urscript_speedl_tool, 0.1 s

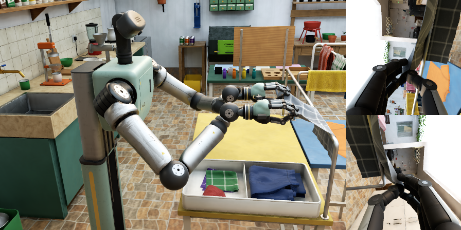R 428 463 1140, 98 -5 -18, -5 -100 1, 0, tips 0 -9 146, 23 -4 144, 0 6 149, -23 -4 145. L 468 465 1362, 98 -5 -18, 5 100 -1, 0, tips 0 7 146, 23 1 145, 0 -8 149, -23 2 145. Base. Camera 869, -1 37 93, 100 4 0

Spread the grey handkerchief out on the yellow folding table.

speedl(in_tool([0.001, 0.084, -0.015, 0.15, 0.00, 0.00]), a=5) # right
rq_move(255) # right
set_thumb([0.000, 0.000, 0.000]) # right
set_index([0.000, 0.000, 0.000]) # right
set_middle([0.000, 0.000, 0.000]) # right
set_ring([0.000, 0.000, 0.000]) # right
speedl(in_tool([-0.007, -0.089, -0.006, -0.14, 0.00, -0.01]), a=5) # left
rq_move(255) # left
set_thumb([0.000, 0.000, 0.000]) # left
set_index([0.000, 0.000, 0.000]) # left
set_middle([0.000, 0.000, 0.000]) # left
set_ring([0.000, 0.000, 0.000]) # left
set_base([0.000, 0.000, 0.00])
